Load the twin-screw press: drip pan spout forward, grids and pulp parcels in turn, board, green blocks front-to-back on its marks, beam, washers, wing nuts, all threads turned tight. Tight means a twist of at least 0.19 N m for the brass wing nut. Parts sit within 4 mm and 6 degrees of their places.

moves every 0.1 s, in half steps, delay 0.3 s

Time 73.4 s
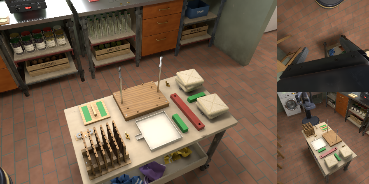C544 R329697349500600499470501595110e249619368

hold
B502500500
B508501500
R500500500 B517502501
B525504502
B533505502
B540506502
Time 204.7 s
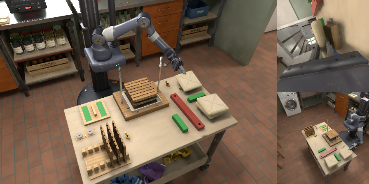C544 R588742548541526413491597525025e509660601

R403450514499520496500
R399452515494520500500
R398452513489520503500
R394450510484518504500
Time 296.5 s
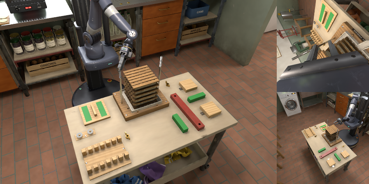C544 R469706508469568434518573566038e434614589

R432550437527538474500
R438554436526538474500
R443556433526540472500
R450556431526538472500
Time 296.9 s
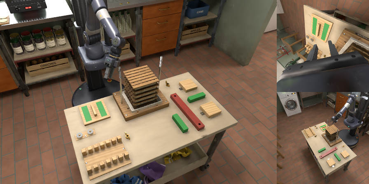C544 R451716495471587460549550572038e431618576

R456558433522536471500
R459558437520536472500
R466556448514530477500
R474552458511522480500
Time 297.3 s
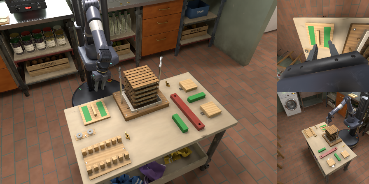C544 R439729480483597485576523560038e427628555

R484542475505514487500
R491534487502508492500
R497520497
R498512499500500500500
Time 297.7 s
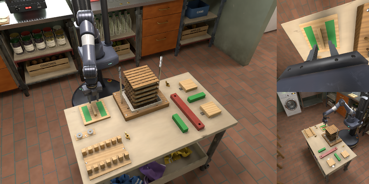C544 R432741469498600499590502544038e422640541

hold
hold
hold
hold
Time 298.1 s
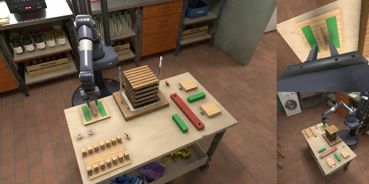C544 R432745467500600500591500542038e422642539

hold
R501498502
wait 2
R499500502
hold
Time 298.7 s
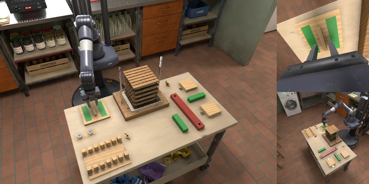C544 R432745468500600499590501543038e422642539

hold
R499504502
R499512504
R497526503
R498534501
R498538501
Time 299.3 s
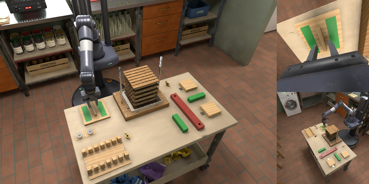C544 R432747468500600499590501543038e422642539

R497536503
R497528503
R499518502
hold
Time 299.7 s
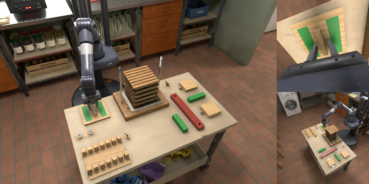C544 R432755468500600500590501543038e422646536

hold
R499498502
hold
R499498502500500500462
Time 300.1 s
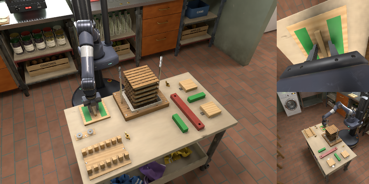C544 R432758468500600499590501543038e422647535

hold
hold
hold
hold
hold
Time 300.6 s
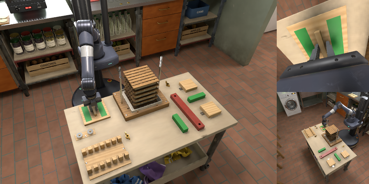C544 R432758468500600499590501543016e422647535

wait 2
R500494500
R500484500
R499468502
R496452507
R492432521
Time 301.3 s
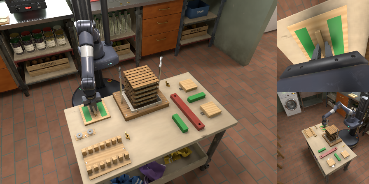C544 R432757468500600500590501543016e422647535

R489414534502500501500
R486404552504500501500
R481400563
R479396571
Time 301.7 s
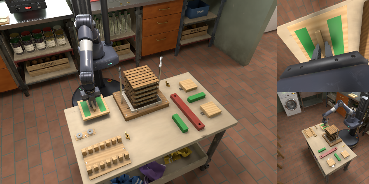C544 R430743472499600500590500543016e421638543

R479398571
R480408567500500500500
R482420559498500499500
R487442542
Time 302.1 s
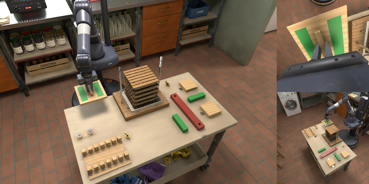C544 R426721486499600501590500543016e418623561

R493464527
R497484512
R499494504
R500496500498500499500
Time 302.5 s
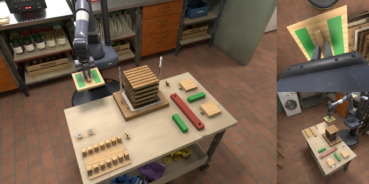C544 R424709496499600500590501543016e416616574

hold
hold
hold
hold
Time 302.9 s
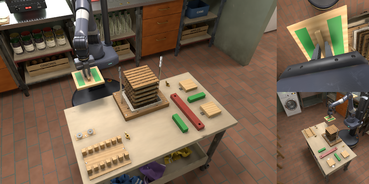C544 R424708496500600499590501543016e416616575

R498498501
R498500499
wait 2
R499496502
hold
R499494502
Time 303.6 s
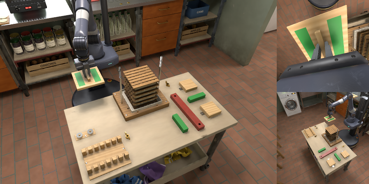C544 R423708496500600499590501543016e416616574

R499486502e500488500
R499472502e500476500
R499462502e500466500
R500454500e500460500
R500444500e499456502
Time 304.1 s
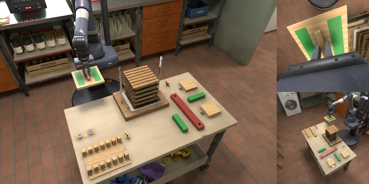C544 R423706496500600499590501543016e416614574

R498448501e499456502
R498454501e500458500
R499456502e500460500
R500458500e500460500
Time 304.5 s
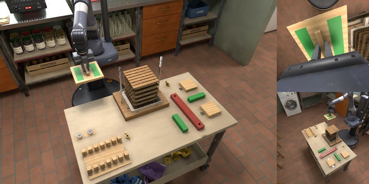C544 R423695496500600499590501543016e416604575

R500460500e501460498
R499458502e500460500
R499456502e500460500
R499456502e500460500
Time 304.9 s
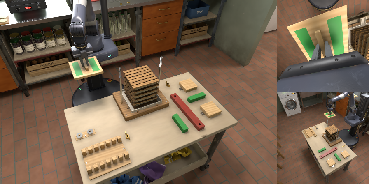C544 R423686496500600499590501543016e416595575

R499460502e500460500
R499460502e500460500
R498456501e500460500
R498456501e500460500
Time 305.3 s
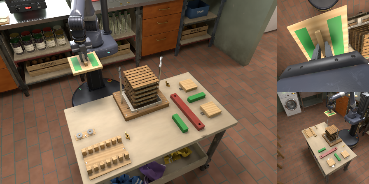C544 R424677496500600499590501543016e416586575

R499460502e501460498
R500466500e501460496
R500478500e500470494
R499488502
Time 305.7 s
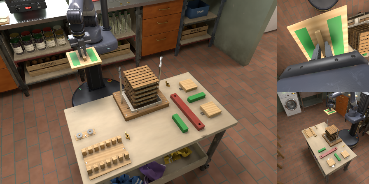C544 R423668496500600499590501543016e416577575

hold
hold
hold
hold
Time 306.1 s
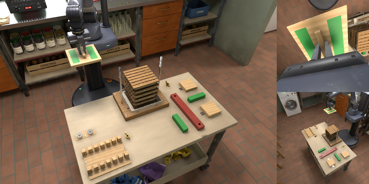C544 R424666496500600499590501543016e416574574

hold
B503504500
B508513500
R502498501 B514523500
B519532500
B523539500
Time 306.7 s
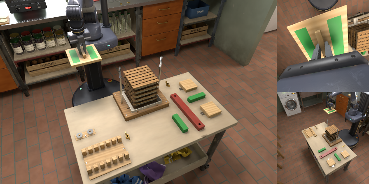C544 R427666496500600499590500543016e419574574

B526545499
B530551499
B533555500
B534556500
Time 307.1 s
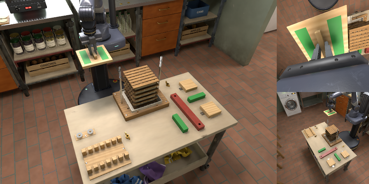C544 R445666494500600499591501543016e438574572

B534557499
B533556499
B531552500
B528548500
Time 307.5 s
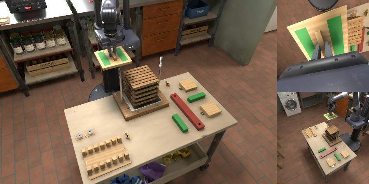C544 R474666491500600499591501542016e466574569

B525542500
B521536500
B517528500
B511519499
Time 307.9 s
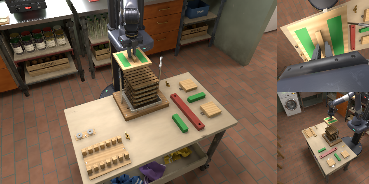C544 R499666489499600499591501542016e491574567

B505510500
hold
hold
hold
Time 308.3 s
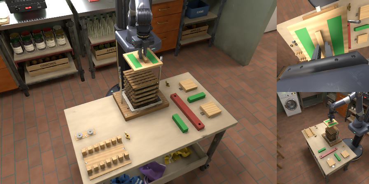C544 R509666488499600499591501542016e501574566

hold
hold
hold
R499498502
